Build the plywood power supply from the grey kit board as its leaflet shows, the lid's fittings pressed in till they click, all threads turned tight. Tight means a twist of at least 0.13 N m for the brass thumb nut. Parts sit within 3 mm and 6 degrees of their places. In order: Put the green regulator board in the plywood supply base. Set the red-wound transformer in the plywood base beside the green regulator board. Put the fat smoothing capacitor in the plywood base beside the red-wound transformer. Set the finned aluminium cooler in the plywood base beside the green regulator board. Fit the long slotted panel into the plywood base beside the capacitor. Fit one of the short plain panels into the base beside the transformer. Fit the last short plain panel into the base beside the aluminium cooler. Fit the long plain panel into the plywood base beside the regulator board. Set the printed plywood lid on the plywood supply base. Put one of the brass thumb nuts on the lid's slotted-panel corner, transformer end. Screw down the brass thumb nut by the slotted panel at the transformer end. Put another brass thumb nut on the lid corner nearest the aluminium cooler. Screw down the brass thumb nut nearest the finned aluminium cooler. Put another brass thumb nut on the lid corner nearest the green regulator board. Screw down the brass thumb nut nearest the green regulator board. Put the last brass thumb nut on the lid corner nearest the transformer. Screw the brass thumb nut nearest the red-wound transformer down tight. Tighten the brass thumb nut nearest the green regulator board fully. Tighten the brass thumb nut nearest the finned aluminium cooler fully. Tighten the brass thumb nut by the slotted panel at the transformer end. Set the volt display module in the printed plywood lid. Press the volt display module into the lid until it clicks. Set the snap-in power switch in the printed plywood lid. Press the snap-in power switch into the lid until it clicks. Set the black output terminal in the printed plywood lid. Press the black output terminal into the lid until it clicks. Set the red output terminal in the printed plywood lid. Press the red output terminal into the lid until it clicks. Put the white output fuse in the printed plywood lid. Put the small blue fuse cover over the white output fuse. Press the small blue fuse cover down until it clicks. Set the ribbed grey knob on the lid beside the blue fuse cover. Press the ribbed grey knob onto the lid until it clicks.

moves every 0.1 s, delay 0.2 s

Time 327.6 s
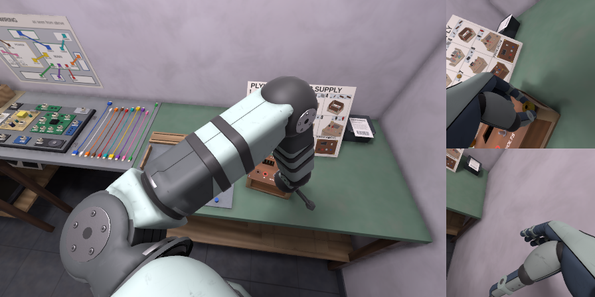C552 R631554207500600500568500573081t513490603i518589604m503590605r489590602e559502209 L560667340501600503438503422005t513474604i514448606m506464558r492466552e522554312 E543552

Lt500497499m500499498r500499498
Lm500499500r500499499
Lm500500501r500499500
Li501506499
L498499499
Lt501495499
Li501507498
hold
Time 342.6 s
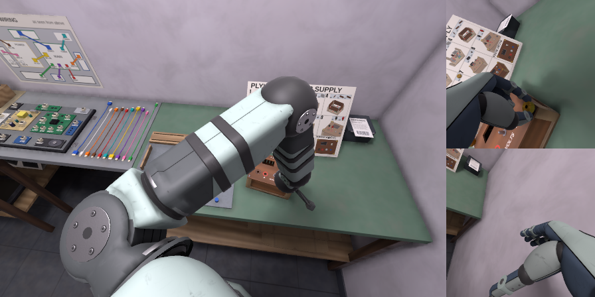C552 R631554207500600500568500573081t513490603i518589604m503590605r489590602e559502209 L560667340501600503438503422002t507471604i520450606m506463561r492465555e522554312 E543552

Lt495502500i504497500
Lt498503500i501496500
Lt504506500i496494500
Lt510507500i490493500
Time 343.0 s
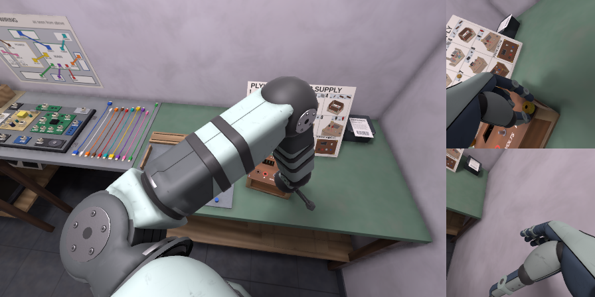C552 R631554207500600500568500573081t513490603i518589604m503590605r489590602e559502209 L560667340501600503438503422001t501471604i525451606m506463561r492465555e522554312 E543552

Lt513506500i488495500
Lt509501500i491499500
Lt505494499i496507499
Lt502488498i500513498
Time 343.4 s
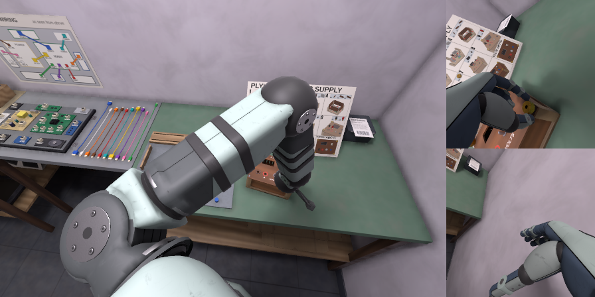C552 R631554207500600500568500573081t513490603i518589604m503590605r489590602e559502209 L560667340501600503438503422011t509477605i517443606m506463561r492465555e522554312 E543552

Lt501486497i502514497
Lt498489497
Li503512496
Lt497488496
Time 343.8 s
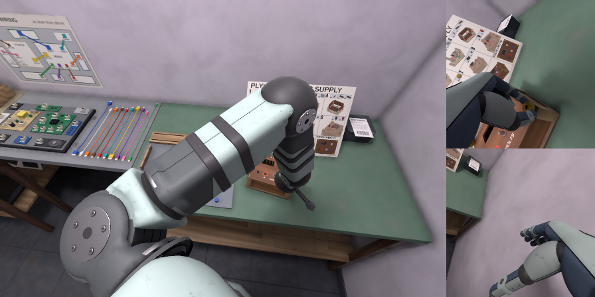C552 R631554207500600500568500573081t513490603i518589604m503590605r489590602e559502209 L560667340501600503438503422005t514473604i513448606m506463561r492465555e522554312 E543552

Li503513496
Lt498487497i503513496
Lt498486497i503513496
Li502513496
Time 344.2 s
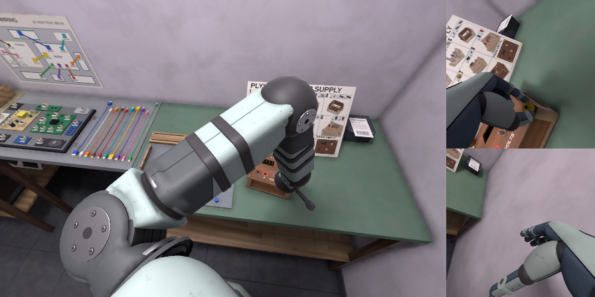C552 R631554207500600500568500573081t513490603i518589604m503590605r489590602e559502209 L560667340501600503438503422005t510473604i516448606m506463561r492465555e522554312 E543552

Lt500486497i500513496
hold
Lt496500500i503500500
Lt495502500i505498500
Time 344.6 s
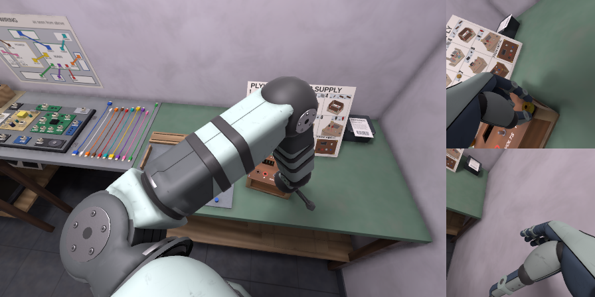C552 R631554207500600500568500573081t513490603i518589604m503590605r489590602e559502209 L560667340501600503438503422000t505470604i522451606m506463561r492465555e522554312 E543552

Lt496503500i504496500
Lt501505500i499494500
Lt508507500i492493500
Lt513507500i488494500
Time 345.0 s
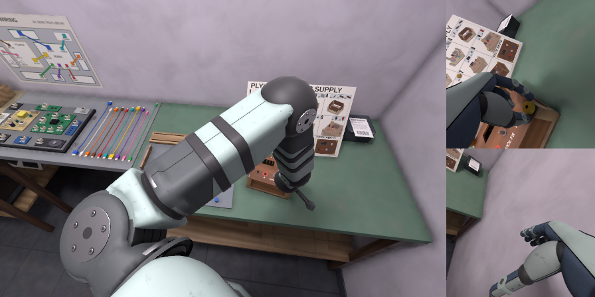C552 R631554207500600500568500573081t513490603i518589604m503590605r489590602e559502209 L560667340501600503438503422003t500471604i526449606m506463561r492465555e522554312 E543552

Lt511503500i489498500
Lt506497499i494504499
Lt503490498i499511498
Lt501486497i502514497
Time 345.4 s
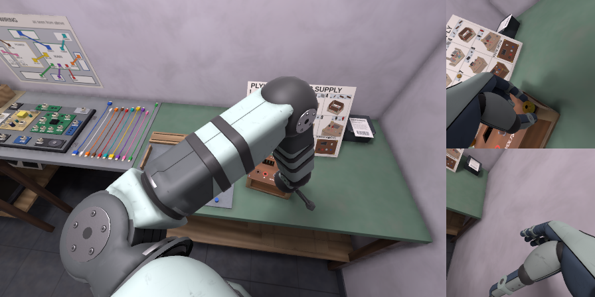C552 R631554207500600500568500573081t513490603i518589604m503590605r489590602e559502209 L560667340501600503438503422012t513477604i513443606m506463561r492465555e522554312 E543552

Lt498489497i502513497
hold
Lt497489497i502512497
Li504512496
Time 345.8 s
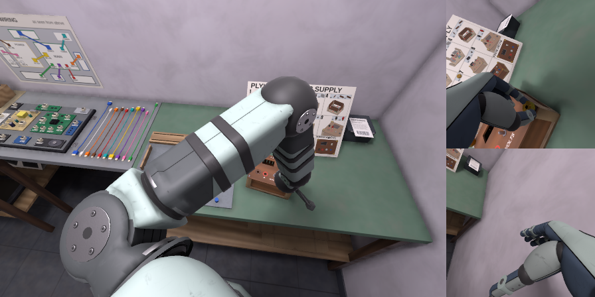C552 R631554207500600500568500573081t513490603i518589604m503590605r489590602e559502209 L560667340501600503438503422005t513473604i513448606m506463561r492465555e522554312 E543552

Lt498488497
Lt498487497
Lt500486497i502513496
Lt500486498
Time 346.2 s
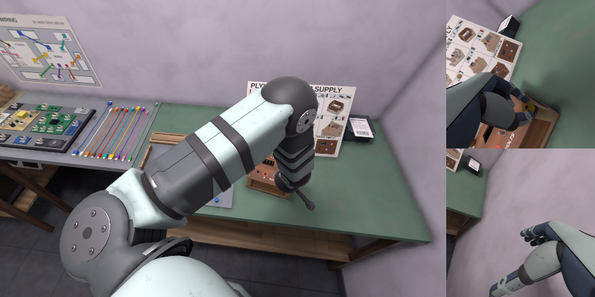C552 R631554207500600500568500573081t513490603i518589604m503590605r489590602e559502209 L560667340501600503438503422003t509472604i517449606m506463561r492465555e522554312 E543552

hold
Lt497499500i503501500
Lt496502500i505498500
Lt496503500i505497500
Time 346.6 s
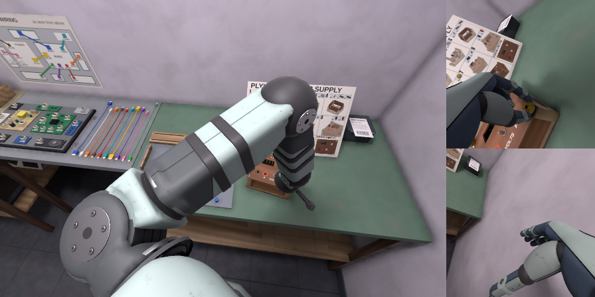C552 R631554207500600500568500573081t513490603i518589604m503590605r489590602e559502209 L560667340501600503438503422000t504469604i521452606m506463561r492465555e522554312 E543552

Lt499505500i501496500
Lt505507500i494494500
Lt511507500i489494500
Lt512505500i488495500
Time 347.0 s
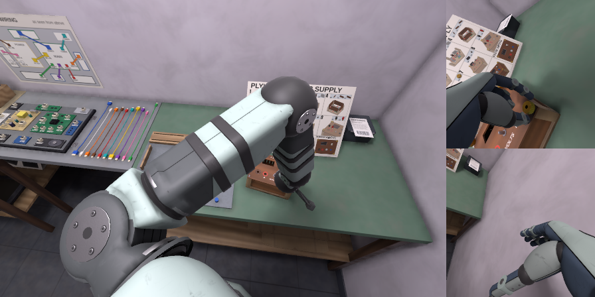C552 R631554207500600500568500573081t513490603i518589604m503590605r489590602e559502209 L560667340501600503438503422004t501472604i525448606m506463561r492465555e522554312 E543552

Lt509500499i493501500
Lt504493498i497508499
Lt502487497i501514497
Lt498487497i502514497
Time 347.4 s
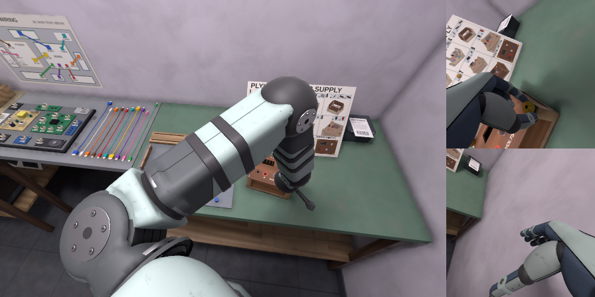C552 R631554207500600500568500573081t513490603i518589604m503590605r489590602e559502209 L560667340501600503438503422011t513477604i513444606m506463561r492465555e522554312 E543552

hold
hold
Lt498489497i502512496
Lt498488497i503512496
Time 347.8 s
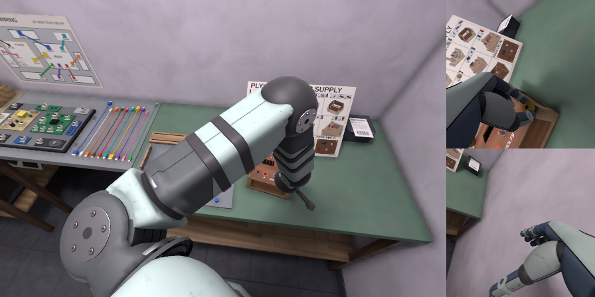C552 R631554207500600500568500573081t513490603i518589604m503590605r489590602e559502209 L560667340501600503438503422005t512473604i513448606m506463561r492465555e522554312 E543552

Lt498487497i504513496
hold
Lt499486497i502513496
Lt501486498i500513496
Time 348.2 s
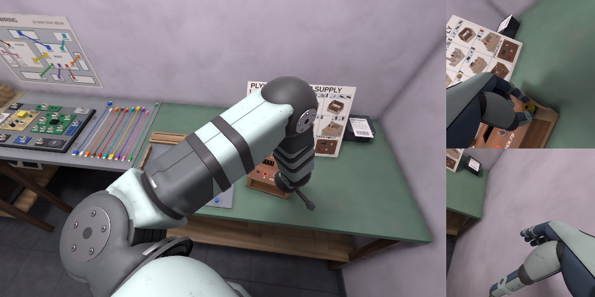C552 R631554207500600500568500573081t513490603i518589604m503590605r489590602e559502209 L560667340501600503438503422003t508472604i518449606m506463561r492465555e522554312 E543552

Lt496498500i503502500
Lt496500500i504500500
Lt495502500i505498500
Lt497503500i502497500
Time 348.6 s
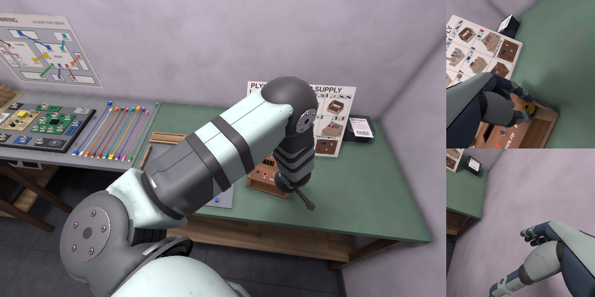C552 R631554207500600500568500573081t513490603i518589604m503590605r489590602e559502209 L560667340501600503438503422000t503470604i522451606m506463561r492465555e522554312 E543552

Lt502506500i497494500
Lt509507500i491493500
Lt513506500i488494500
Lt511502500i491499500
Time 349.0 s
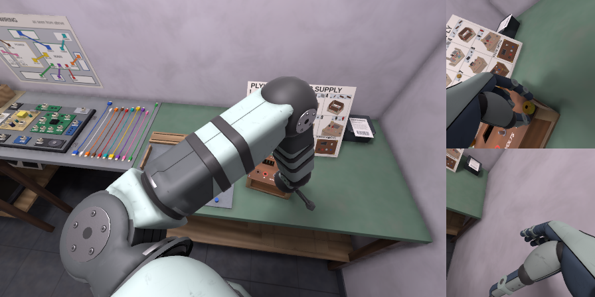C552 R631554207500600500568500573081t513490603i518589604m503590605r489590602e559502209 L560667340501600503438503422006t501473604i523447606m506463561r492465555e522554312 E543552

Lt506496499i495505499
Lt503489498i500512498
Lt501486497i502514497
Lt498489497i502512497
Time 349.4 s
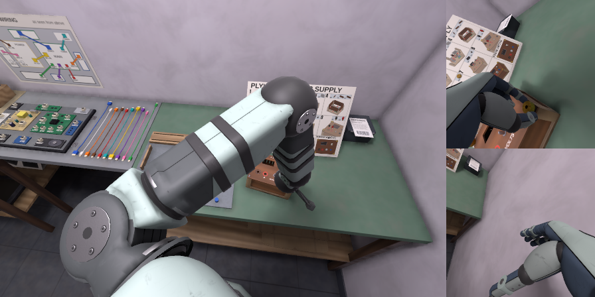C552 R631554207500600500568500573081t513490603i518589604m503590605r489590602e559502209 L560667340501600503438503422008t513475604i513446606m506463561r492465555e522554312 E543552

hold
Lt497489497i502512496
Li503512496
Lt498488497i504512496
Lt498487497i503513496
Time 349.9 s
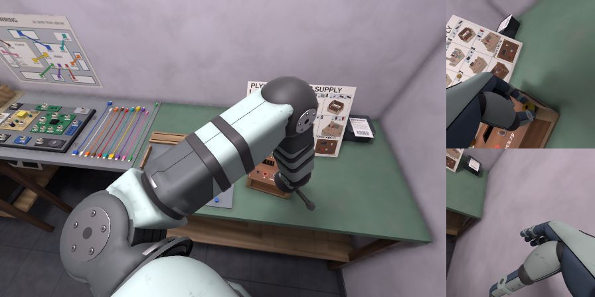C552 R631554207500600500568500573081t513490603i518589604m503590605r489590602e559502209 L560667340501600503438503422005t512473604i513448606m506463561r492465555e522554312 E543552

Lt499486497i502513496
Li501513496
Lt502486497i500513496
Lt496499500i503501500
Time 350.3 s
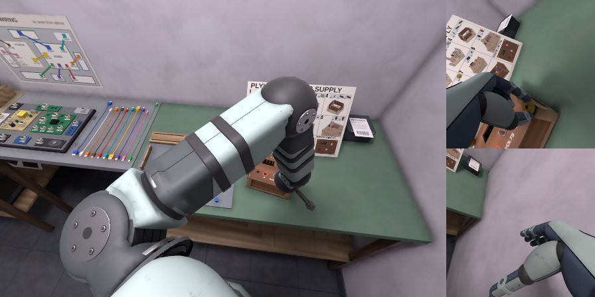C552 R631554207500600500568500573081t513490603i518589604m503590605r489590602e559502209 L560667340501600503438503422002t507471604i519450606m506463561r492465555e522554312 E543552

Lt495502500i505498500
Li504497500
Lt500505500i500495500
Lt506507500i493493500
